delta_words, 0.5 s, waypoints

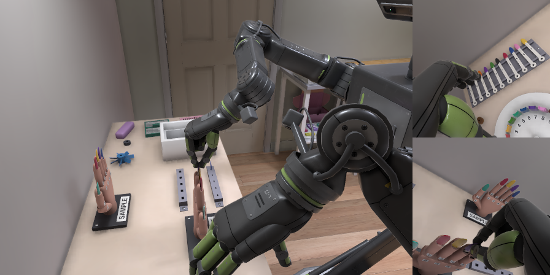R -29 383 585, -13 99 -2, -99 -12 4, 0, tips 15 39 124, 17 52 126, 6 45 63, -10 43 56, -22 42 51. L 39 339 264, 0 100 0, 99 0 13, 96, tips 15 12 123, 21 -106 124, 4 -106 125, -13 -107 122, -28 -104 102. Base. Camera 609, -1 47 88, 100 3 0

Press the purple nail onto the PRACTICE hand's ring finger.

R down 8 tipaway 0t503512496i501489496m500500500r500500500l500500500 L right 0 B500500500
